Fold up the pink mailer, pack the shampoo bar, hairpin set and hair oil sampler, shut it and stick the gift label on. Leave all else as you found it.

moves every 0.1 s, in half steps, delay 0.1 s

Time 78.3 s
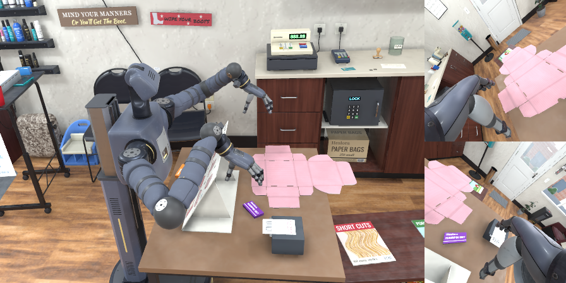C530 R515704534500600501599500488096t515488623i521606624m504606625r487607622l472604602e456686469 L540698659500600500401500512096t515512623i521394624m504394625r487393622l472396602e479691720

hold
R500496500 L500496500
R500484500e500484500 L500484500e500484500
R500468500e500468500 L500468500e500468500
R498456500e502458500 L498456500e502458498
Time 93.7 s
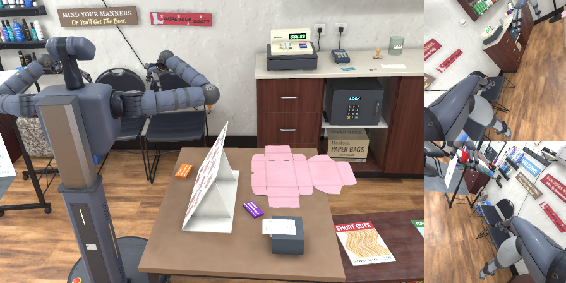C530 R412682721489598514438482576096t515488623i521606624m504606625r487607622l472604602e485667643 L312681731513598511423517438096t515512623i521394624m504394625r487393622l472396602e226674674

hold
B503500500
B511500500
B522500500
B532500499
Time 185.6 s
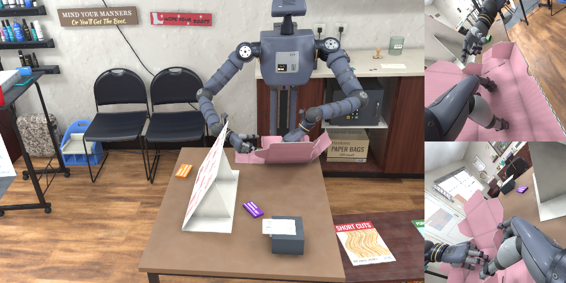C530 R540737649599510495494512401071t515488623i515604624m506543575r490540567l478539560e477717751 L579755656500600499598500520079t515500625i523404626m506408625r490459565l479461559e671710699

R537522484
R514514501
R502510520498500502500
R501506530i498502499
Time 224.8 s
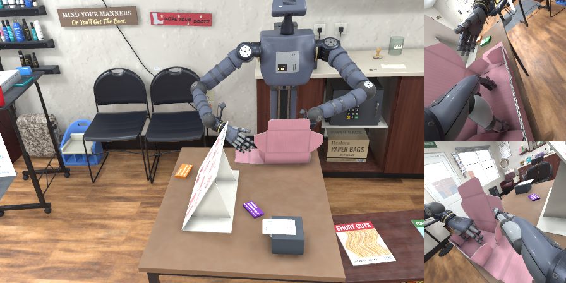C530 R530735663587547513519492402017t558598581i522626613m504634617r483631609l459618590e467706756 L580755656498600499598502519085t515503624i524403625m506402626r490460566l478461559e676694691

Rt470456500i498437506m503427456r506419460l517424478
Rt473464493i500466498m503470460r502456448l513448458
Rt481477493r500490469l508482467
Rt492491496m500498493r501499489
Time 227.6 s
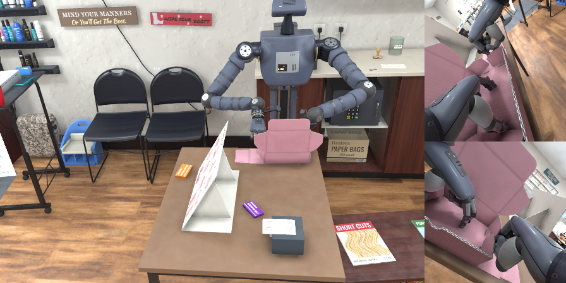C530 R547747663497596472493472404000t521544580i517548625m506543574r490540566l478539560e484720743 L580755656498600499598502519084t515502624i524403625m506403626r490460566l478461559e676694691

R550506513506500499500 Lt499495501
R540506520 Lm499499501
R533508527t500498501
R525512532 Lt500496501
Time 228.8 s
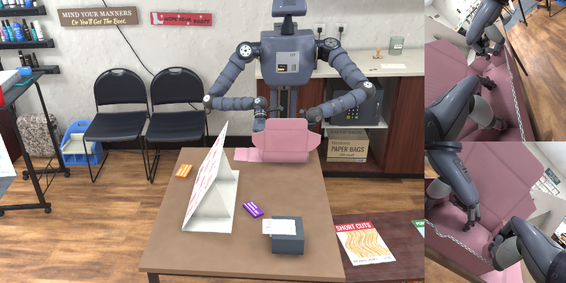C530 R544747661497596471492471405000t527543581i517550625m506543574r490540566l478539560e479717745 L579755656500600500598500519078t519495625i524403625m506401625r490460566l478461559e674694690

R457508430t492499501i500496499e492482483 Lt494509499m499502501
R491508433t491499501e513496471 Lt492514498
R527508471t491500501e522510478 Lt492518498m501503500
R548508497496496500500t492501500i500498499 Lt492520497
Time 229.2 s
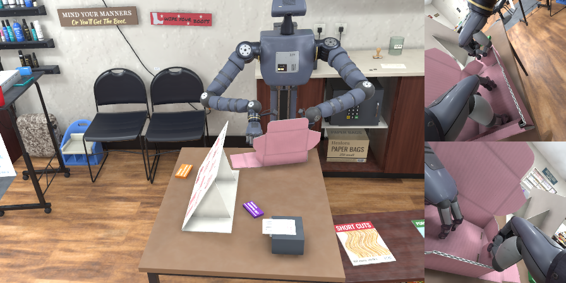C530 R540747651497596471491471405000t524542581i517548624m506543574r490540566l478539560e483717740 L578755656500600500598500519073t519491626i524403625m504402626r490460566l478461559e674694690

R556510496492496499500 Lt491521496m502502500
R553512485490496499500t496501500 Lt493519495
R548512475488496499500t498502500 L514524501t495516496m502498501
R539512472488498499500i499500500 Lt496514496m502497501
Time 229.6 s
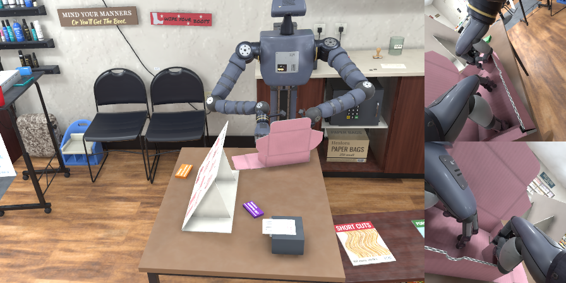C530 R552748650497594465493465407000t518543581i518544623m506543574r490540566l478539560e491722737 L579755656499600499598501519083t513503624i524403625m505408624r490460566l478461559e675694691

R529512471486500501500t500502499i500501501 Lm502495501
R519508470488500501500t502502499 Lt499509497m501494501
R509506471492500501500t502501499i499503501e511500489 Lt500508498m501493502
R493498495500500498500 Lt500507499m501492502
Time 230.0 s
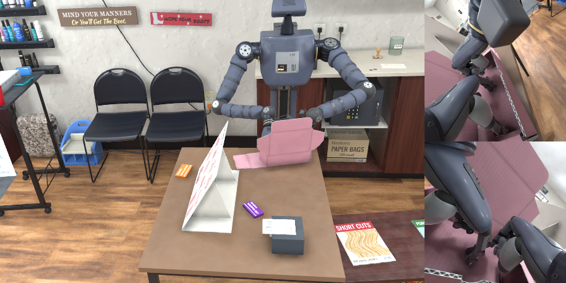C530 R557750643496590457493457410000t519544581i518545623m506544574r490540566l478539560e496724734 L579755656498600499598502519086t511507623i524403625m507408624r490460566l478461559e675695691

R471492535512500499500t501500500 Lt501506499m501491502
R447490551520500498500t501500500 Lt501506498m501490501
R425492535520500498500t501500500 Lt502506498
R417494518518492498500t501500500e426448525 Lm500490501
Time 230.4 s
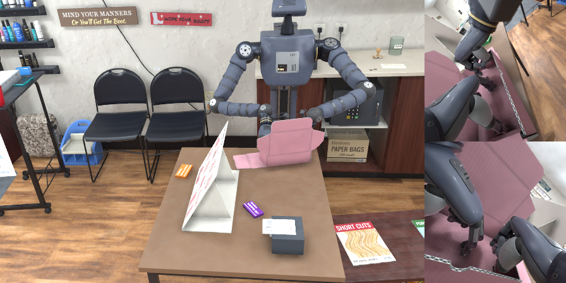C530 R549748650497594465493465407000t520544580i517547624m506543574r490540566l478539560e486720740 L580755656498600498598502519086t512505624i524403625m507406625r490460566l478461559e676695691

R418490508516482500500 Lt503506499m500489501
R424484507514476501500 Lt503505499
R436484508512472501500 Lt504505499m500488501
R449486509510474499500 L504524504
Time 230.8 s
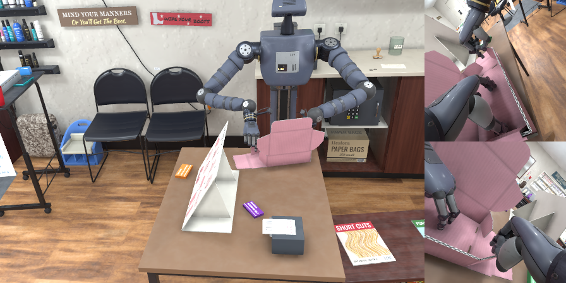C530 R533745654501597476506476403000t521544580i517548624m506543574r490540566l478539560e470705745 L580755656498600498598502519086t513505624i524403625m507405625r490460566l478461559e676694691

R461488508506478499500 Lt505504499m499489500
R476492504504486500500
Lt505502500m499492500
Lt506501500
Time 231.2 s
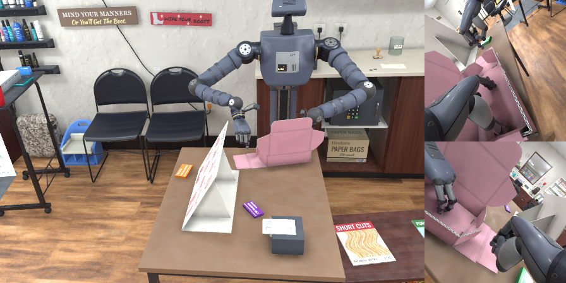C530 R525742656504598480519480404000t521544580i517548624m506543574r490540566l478539560e465698749 L580755656498600498598502518089t513506623i524403625m507400625r490460566l478461559e675694691

Lt506500500m500496501
R500502498 Lt507500500
Lt507499501m499498501
Lt507498501m499499501
R498504500 Lm499499501
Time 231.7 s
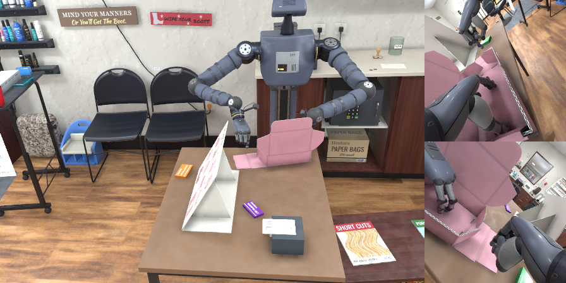C530 R526742656504598480519480404000t521544580i517548624m506543574r490540566l478539560e465698749 L580755656499600499598502518089t514505624i524403625m507399625r490460566l478461559e675694691

Lt507497501m499500501
Lt507497501m499501501
Lm499502501
Lt507497501m499503501
Ri500501500 Lm499503502
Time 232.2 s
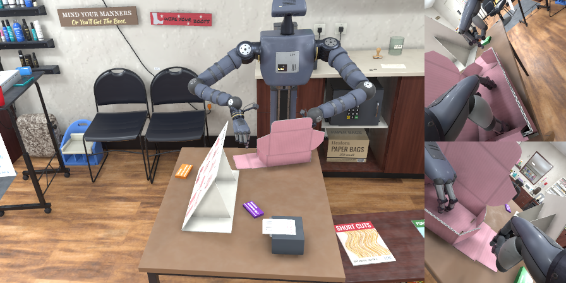C530 R525743656504598480519480404000t521544580i517548624m506543574r490540566l478539560e465698749 L580755656499600499598501518088t515505624i524403625m506399625r490460566l478461559e675694691

Rt507507504i499512503m500500506r500500501 Lt507496501m499504502
Rt520521508i499546503m499510531r500499516l500499506 Lm499505502
Rt530535506i503575489m497553551r497525548l496507528
Rt529542497i509575474m498597529r493577547l487543543 Lt506495501m499506501
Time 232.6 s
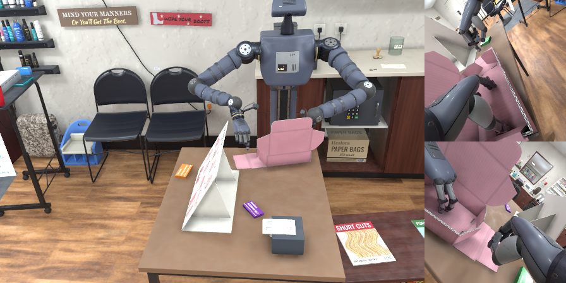C530 R525743656504598480519480404000t540563590i516592628m505555609r490540587l479538570e465698749 L580755656498600499598502518088t515505624i524403625m506400625r490460566l478461559e675694691

Rt516541484i506553468m500597495r493598517l481578521
Rt505527484i507524480r496575488l485570500 Lm500507501
Rt502512488i504506494m501512492l495535489 Lm500507501
Rt498501500i504497503m500492506r500509492l499509494 Lm500508501
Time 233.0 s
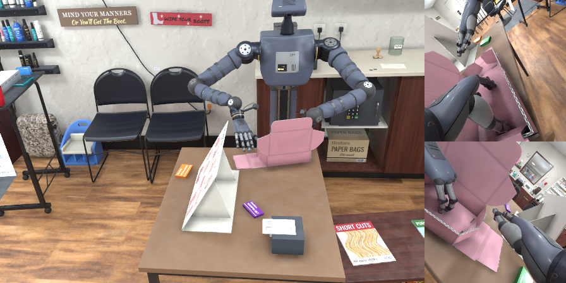C530 R525743656504598480519480404027t559603574i525641601m505649606r483638605l459614593e465698749 L579755656499600499598502518088t516505624i524403625m506400625r490460566l478461559e675694691

Rt496492510i503487511m500448521r501478513l500495504 Lt505494501
Rt489484517i503482513m500405496r505423511l507462512 Lm500509501
Rt480480516i502481512m501408455r507400473l517427492 Lt504494501
Rt478484511i501487507m502445442r505428444l517433462 Lt504493501m500510501
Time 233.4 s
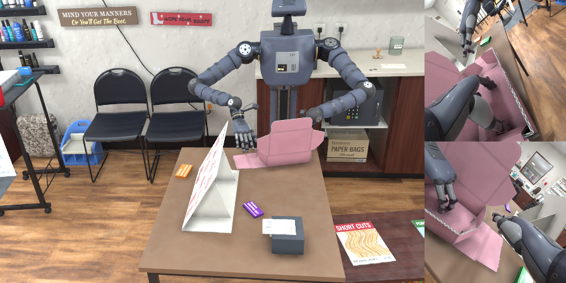C530 R525743656504598480519480404000t547588590i528618619m505553607r488563613l460571604e465698749 L579755656499600499598502518088t516505624i524403625m506400625r490460566l478461559e675694691

Rt485493504i501495502m501486462r502474445l519466454
Rt495496501i500498500m500499488l507494472 Lm500511501
Rt499497500i500499500m500500494r500501492l500499490
R500500498504498502500m500501495l500500496 Lt503493501m500512501
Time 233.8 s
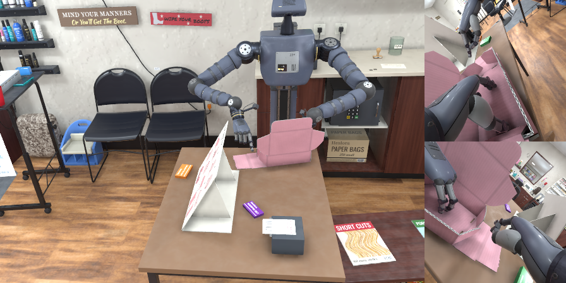C530 R525743656504598480519480404000t534580594i528607624m506539568r490537559l478537558e465698749 L579755656499600499598501518087t517504624i524403625m506401625r490460566l478461559e675694691

R505488508515496505500i501503498 Lm500512501
R508474519525494506500l500500498 Lt502493501m500513501
R511468527531492507500l500500498
R511468527533490509500 L508522503t501493501m500512501
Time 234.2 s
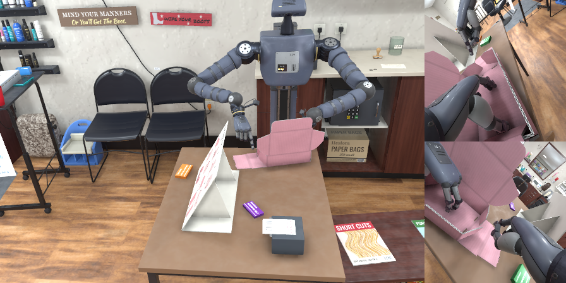C530 R526738661501600496524496403000t533578595i529606624m506540564r490538558l478537555e464694744 L579755656499600499598501518085t517503624i524403625m506403625r490460566l478461559e675694691

R521472526535490509500i500504498 L506516499
R531476527535492509500i500504498 L502508496t501493501
R551480527533494509500 Lt500495501
R565492526531494509500
